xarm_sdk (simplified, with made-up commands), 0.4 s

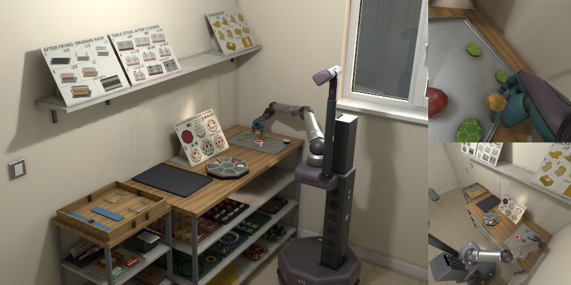R 701 -344 30, 0 0 -100, 96 28 0, 23, tips 15 20 124, 15 72 125, 7 44 70, -10 40 63, -21 39 56. Base. Camera -1119 2803 1406, 53 -76 -37, -82 -57 0
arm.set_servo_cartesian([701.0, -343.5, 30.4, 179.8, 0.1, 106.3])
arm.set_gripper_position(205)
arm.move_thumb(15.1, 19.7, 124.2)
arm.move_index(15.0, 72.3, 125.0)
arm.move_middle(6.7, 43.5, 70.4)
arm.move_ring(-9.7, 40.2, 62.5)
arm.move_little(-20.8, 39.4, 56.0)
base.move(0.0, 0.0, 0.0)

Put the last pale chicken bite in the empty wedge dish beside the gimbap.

arm.set_servo_cartesian([683.9, -297.6, 82.2, 179.8, 0.0, 106.7])
arm.set_gripper_position(74)
arm.move_thumb(15.1, 24.9, 123.3)
arm.move_index(15.6, 67.1, 124.2)
arm.move_middle(6.7, 43.5, 66.9)
arm.move_ring(-9.7, 40.7, 59.9)
arm.move_little(-21.1, 40.3, 53.7)
base.move(-0.1, 0.1, 0.0)
